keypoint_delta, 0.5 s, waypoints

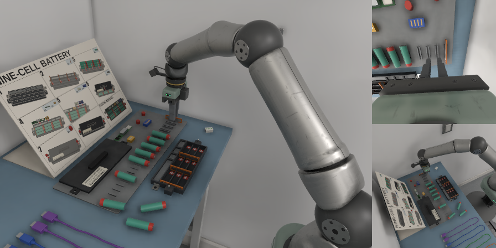R -5 526 870, 0 100 -1, 37 1 93, 16. Camera 1379, 4 54 84, 100 -8 0

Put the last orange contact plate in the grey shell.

R486501543499501503500500503
